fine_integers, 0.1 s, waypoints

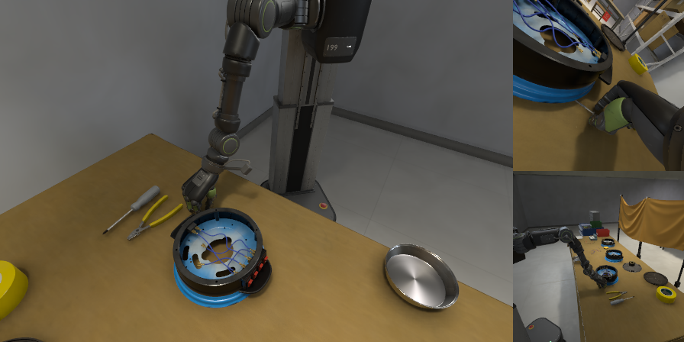R 424 -486 16, 0 1 -100, 54 -84 -1, 7, tips 16 35 113, 19 66 113, 6 50 71, -12 46 64, -26 44 58. Camera 909 -435 579, -73 16 -66, 20 98 2
42419,-48573,1561,-30038,-8868,30,665,1630,3498,11274,1870,6570,11273,640,4996,7073,-1185,4613,6365,-2564,4372,5847

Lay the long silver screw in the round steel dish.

42531,-48562,1518,-29621,-8754,268,703,1630,3498,11375,1843,6588,11276,628,4999,7097,-1188,4590,6333,-2546,4347,5805
